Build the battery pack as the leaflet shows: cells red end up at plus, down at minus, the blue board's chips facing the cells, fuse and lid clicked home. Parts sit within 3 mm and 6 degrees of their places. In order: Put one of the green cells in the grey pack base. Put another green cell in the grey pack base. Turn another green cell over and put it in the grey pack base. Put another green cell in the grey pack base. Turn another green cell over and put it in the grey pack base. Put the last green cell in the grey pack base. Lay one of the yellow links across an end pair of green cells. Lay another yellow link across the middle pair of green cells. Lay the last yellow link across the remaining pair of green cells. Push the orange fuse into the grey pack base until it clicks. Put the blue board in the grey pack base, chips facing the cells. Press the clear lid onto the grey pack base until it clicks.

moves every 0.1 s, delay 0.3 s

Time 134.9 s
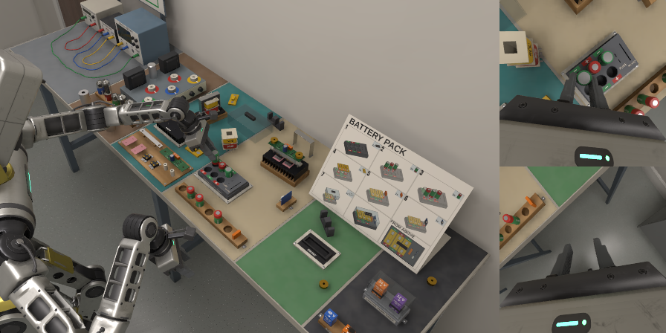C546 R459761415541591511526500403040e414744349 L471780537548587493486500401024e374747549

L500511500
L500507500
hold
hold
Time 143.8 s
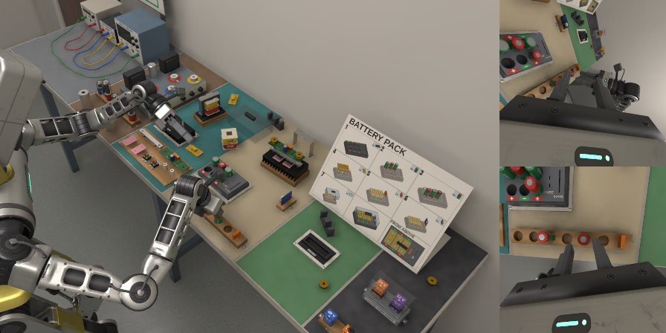C546 R473777475524590537584500445035e431753393 L455741515570540440492421439044e358762553

hold
hold
hold
hold
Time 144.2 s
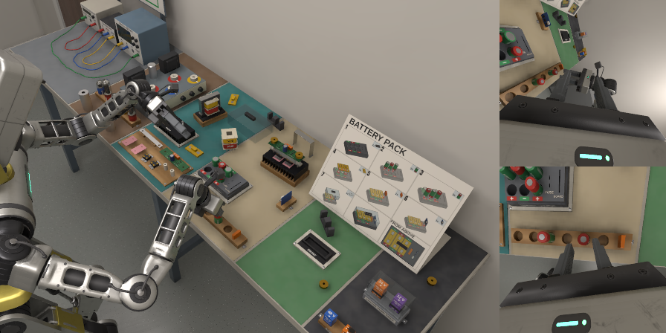C546 R473777475524590537584500445035e431753393 L452735515571528436487415449044e357764553

R503509503
R505518506
R503524505
R501522502
R500514500
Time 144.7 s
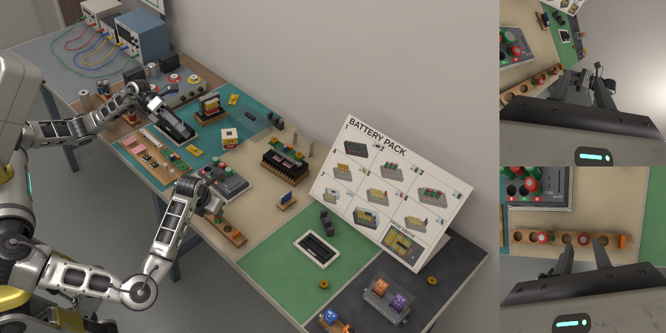C546 R473779475525590537584500445035e431753393 L452735515571528436487415449044e357764553

hold
hold
hold
R500500500500500500465
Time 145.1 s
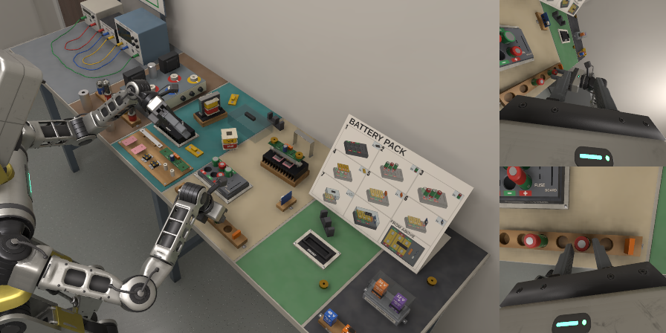C546 R474787476524590537584500445035e429757394 L452735515571528436487415449044e357764553

hold
hold
hold
hold
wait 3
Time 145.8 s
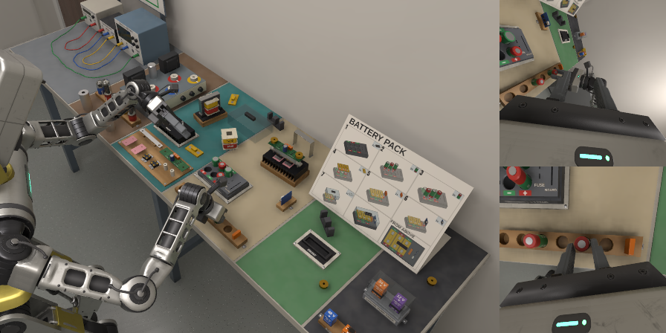C546 R474787476524590537584500445025e429757394 L452735515571528436487415449044e357764553

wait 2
R500489500 L501497497496500499500
R500478500501500500500 L502494493493500498500
R499471501504500501500 L504490490489499497500
R497471503507500503500 L505487488486499496500
R497473505512499505500 L506486487485499495500
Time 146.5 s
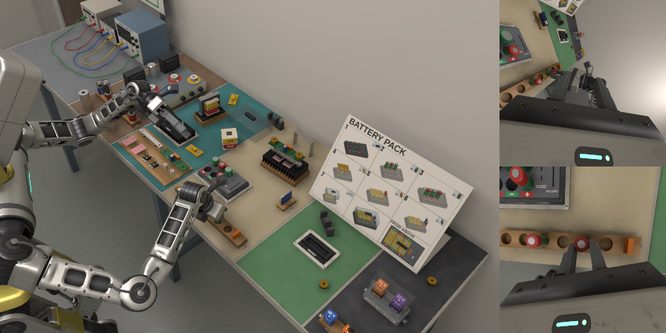C546 R474784476524589537584500445024e429756394 L453734514572525435486413452044e357765552

R496477506516499506500 L506486488485498495500
R495480506518499506500 L506488487485498495500
R495480506518499506500e493512493 L505489486486499495500
R496480506518499507500 L505492487488499496500
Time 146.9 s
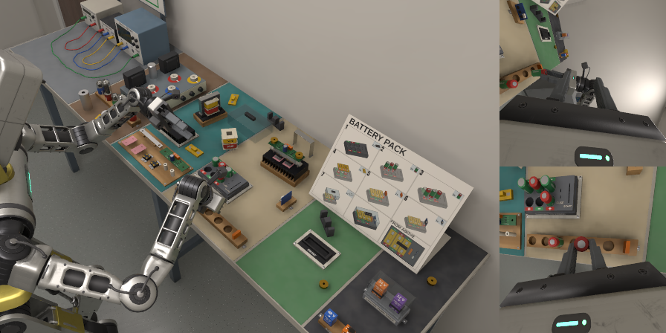C546 R473773478520585549584512447024e431753393 L455729509574507433482406470044e358769547

R496480506518499507500 L505495488492499497500
R496479505517499506500 L503499493496500499500
R495478505517499506500
R495478506518500507500 L500500500
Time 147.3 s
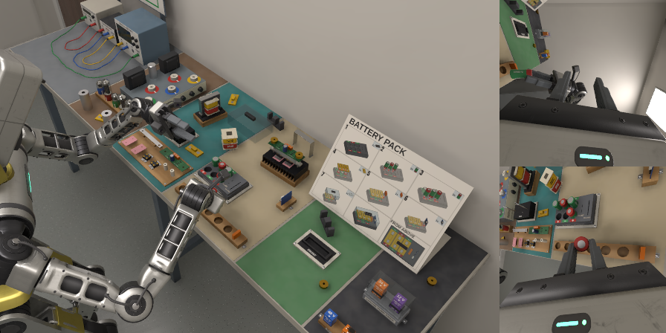C546 R471763481510567573582536455024e427759389 L457725503575489435476404489044e360775538

R495478506518499507500
R495478505518499506500
R495477505518499506500
R495477505518499507500
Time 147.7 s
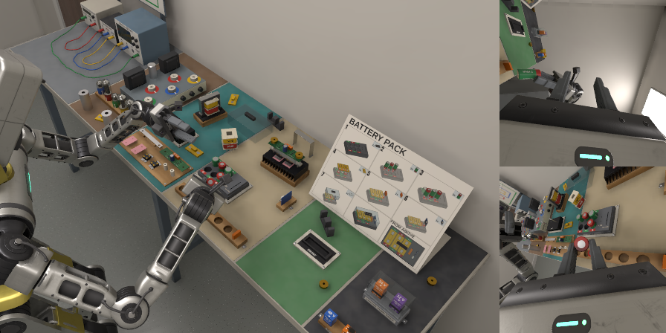C546 R469754483505549587579552466024e425762388 L458724502575488434476403491044e360775538

R496477504517499507500
R496478503517500506500
R496478504518500506500
R496477503518499506500
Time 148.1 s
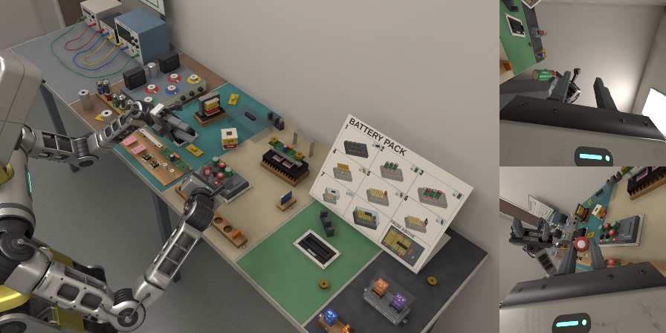C546 R467744485500525597573566483024e422767389 L458724502575488434476403490044e360775538

R496477503518499507500
R497477503518499507500e489513518
R497478502517499506500e489512520
R497481502515499505500
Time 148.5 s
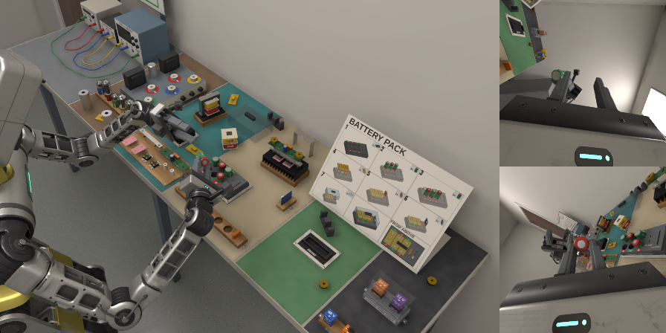C546 R465735486498499600567574502024e418772393 L458724502575488434476403490044e360775538

R497485501512500504500
R499492501506500503500
R500497500502500501500
hold
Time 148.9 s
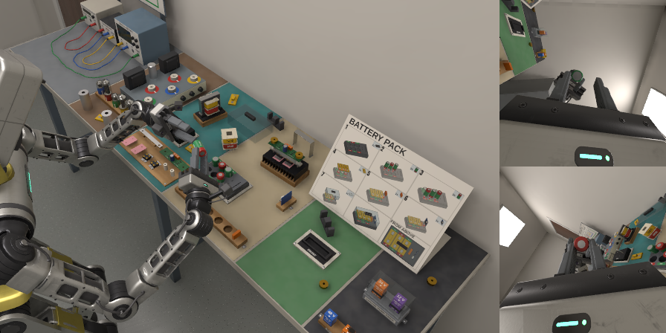C546 R464726487498475597561577521024e414777400 L458724502575488434476403490044e360775538

hold
L503500494
L507500487
L509499483
L509499483500499500500
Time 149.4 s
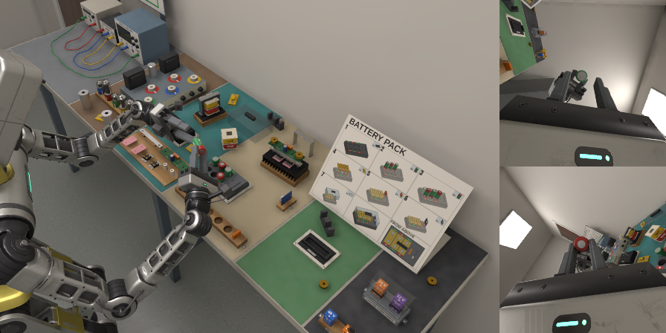C546 R464724487499471596559577524024e413778402 L458724502575488434476403490044e360775538

L507500483
L506500485
L504500491
hold
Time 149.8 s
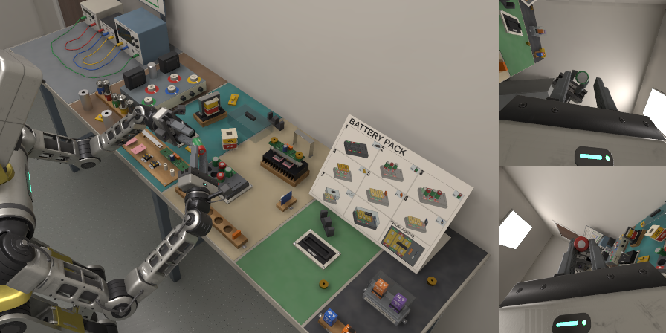C546 R464725487499471596560577524024e413778402 L461724496575488435476403490044e363775535

hold
hold
L500500500500500500460
L500500500500500500460
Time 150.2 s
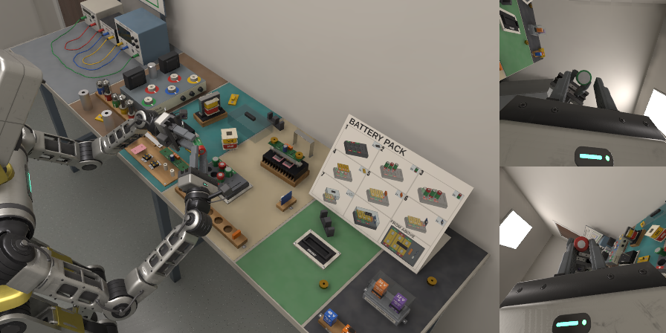C546 R464725487499471596560577524024e413778402 L463724491575488435476403490044e365775533

L500500500500500500467
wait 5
R500500500500500500516
hold
hold
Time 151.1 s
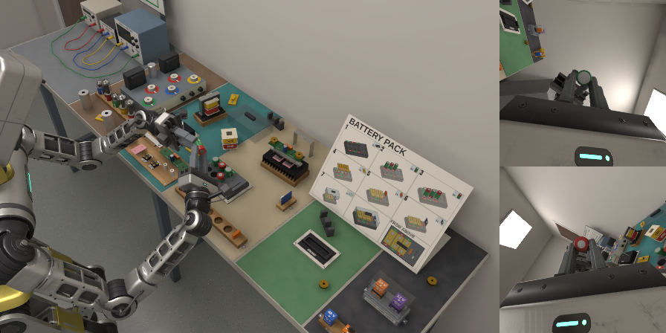C546 R464725487499471596560577524024e413778402 L463724491575488435476403490024e365775533

hold
R502500495
R506500486
R508502476498501500500 L499502505502500500500
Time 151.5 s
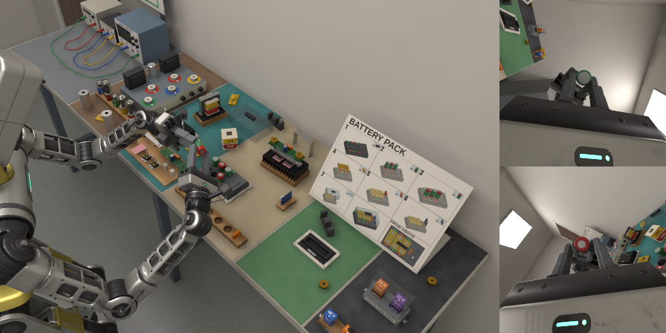C546 R464725487499471596560577524040e413778402 L463724491575488435476403490024e365775533

R507504469494502500500 L498506514505501501500
R504506469490503500500 L499511519510501503500e498492514
R502509473486505500500 L500515518515501505500e500488516
R501511477483507500500 L501519515518501506500
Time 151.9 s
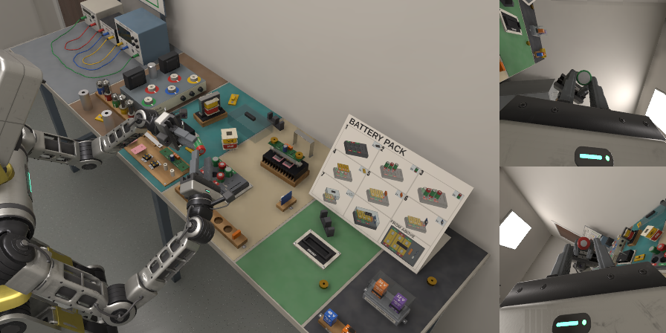C546 R466725480500473596560577521040e413778398 L462725493575490435476404488024e364775534

R500512478482507500500 L502520514518502506500
R499514479482507501500 L503521514518502506500
R499514478482507501500e501487471 L503522513518502506500
R498514478482506500500 L503522512518501506500
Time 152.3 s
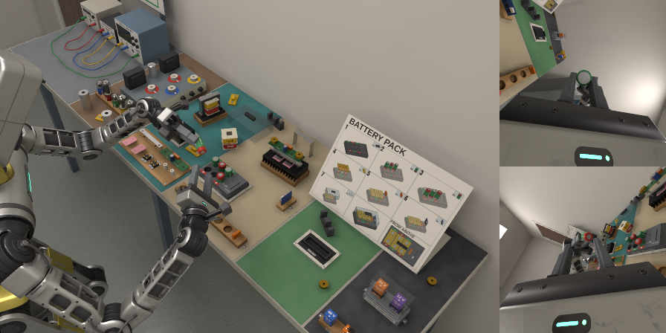C546 R467729468508495600560580499040e414775383 L463732500574510433483407467024e364770541

R498515478483506500500 L503522512519501506500
R498515478483507501500 L503522512519502506500
R497516478482507501500 L503523512518502506500
R497515477482506500500 L503523512518501506500
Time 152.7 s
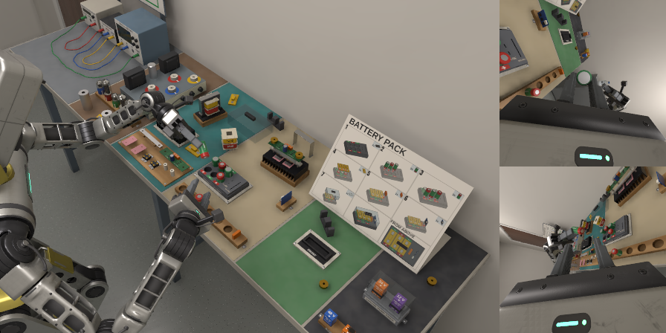C546 R466735459518522596558576472040e414769370 L464742506570534437489418443024e365763546

R497515477482506500500 L503522511518501505500
R496515477482506501500 L503522511518502505500
R496516477483507501500 L503523512518502506500
R497516476483507500500 L503523512519501506500
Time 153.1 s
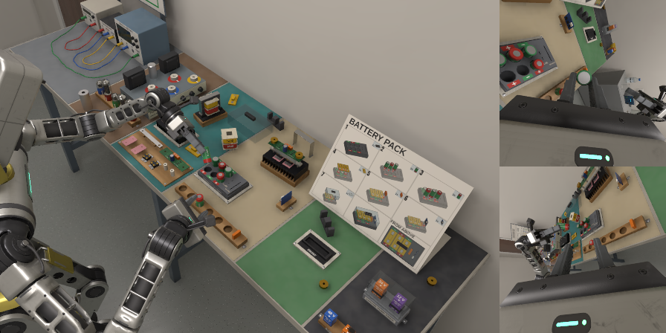C546 R465742449527546585553566447040e414761359 L466752511565556449494437423024e368757549

R496515476482506500500 L503522511519501506500
R496514475482506501500 L503521511518502506500
R496515475482507501500 L503521511518502506500
R496514475482507500500 L503522511518501506500
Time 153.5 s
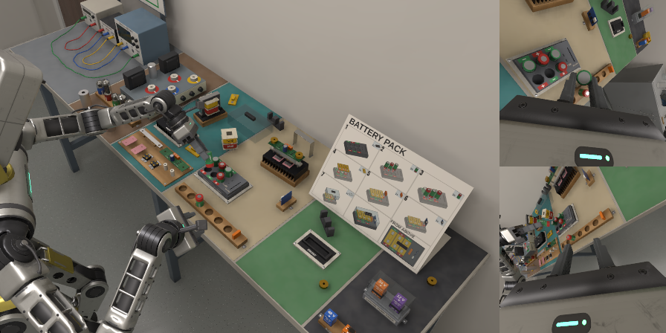C546 R463749439534566567546550426040e413754352 L467762516558573465496460408024e371752550

R496513475482507500500 L503522511518501505500
R496513475482507501500 L503522511515501504500
R496513475483507501500 L503523510511501503500
R497511477484506500500 L502518507506501502500
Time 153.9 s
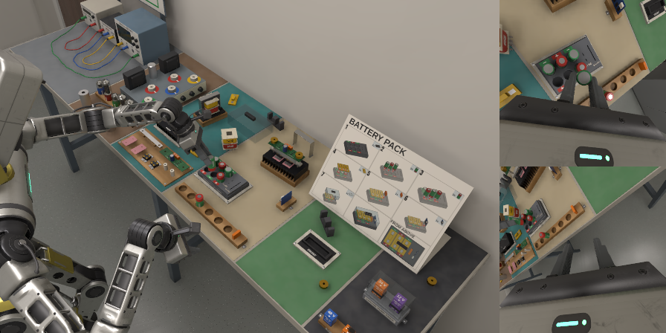C546 R461755428539581543537528412040e413748349 L468771521551585486496486401024e374748548

R497509480486505500500 L500509502
R498506486490503501500 L500502500
L500500500500500500500
hold
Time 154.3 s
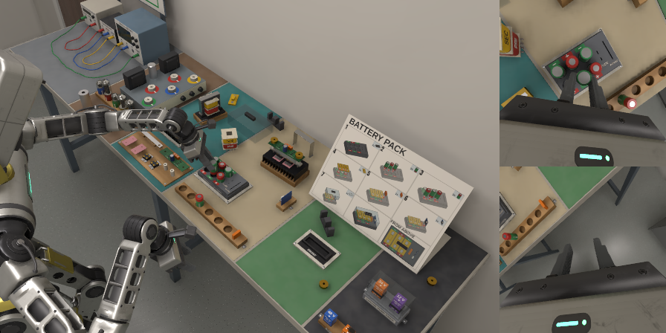C546 R460760418542589517528506404040e414745348 L469779525547588497495500400024e376748546

hold
L501504499
L501509499
L500513500
L500512501
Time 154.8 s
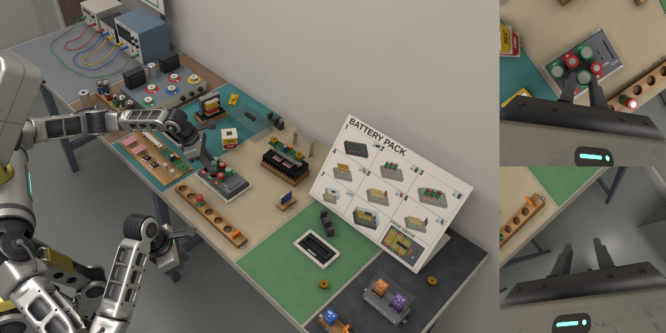C546 R459761415541591511526500403040e415745349 L469780525547588497495500400024e376748546

L500512500
L500511499
L500507500
hold
